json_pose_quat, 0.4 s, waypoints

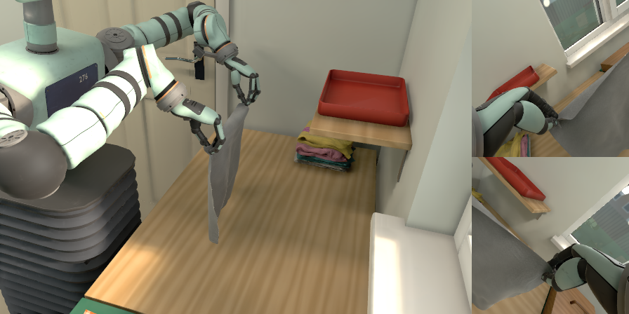R 473 -66 320, 11 7 -99, 99 5 11, 0, tips 14 39 102, 18 47 105, 3 46 104. L 474 187 320, 11 -25 -96, -99 3 -12, 0, tips 9 -38 103, 15 -46 105, 3 -46 104. Base. Camera 727 -720 723, -25 82 -52, 95 30 2
{"right": {"position": [0.473, -0.066, 0.320], "rotation": [0.015, 0.684, 0.726, 0.065], "gripper": 0.000, "thumb": [0.014, 0.039, 0.102], "index": [0.018, 0.047, 0.105], "middle": [0.003, 0.046, 0.104]}, "left": {"position": [0.474, 0.187, 0.320], "rotation": [0.046, 0.683, -0.717, 0.129], "gripper": 0.000, "thumb": [0.009, -0.038, 0.103], "index": [0.015, -0.046, 0.105], "middle": [0.003, -0.046, 0.104]}, "base": [0.000, 0.000, 0.000]}

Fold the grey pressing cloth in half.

{"right": {"position": [0.521, -0.066, 0.317], "rotation": [0.027, 0.683, 0.726, 0.077], "thumb": [0.015, 0.051, 0.096], "index": [0.017, 0.037, 0.100], "middle": [0.004, 0.043, 0.103]}, "left": {"position": [0.521, 0.186, 0.317], "rotation": [0.037, 0.681, -0.719, 0.138], "thumb": [0.014, -0.052, 0.096], "index": [0.017, -0.033, 0.100], "middle": [0.003, -0.042, 0.102]}}
